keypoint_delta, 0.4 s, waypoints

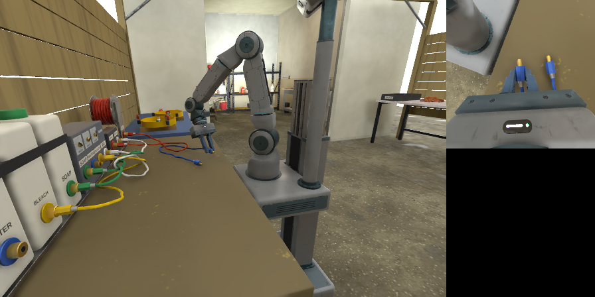R -72 300 886, 30 86 -40, -79 -1 -61, 21. Base. Camera 350, -1 32 95, 100 3 0

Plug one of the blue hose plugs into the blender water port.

R491442494455500464481500500 B500500500
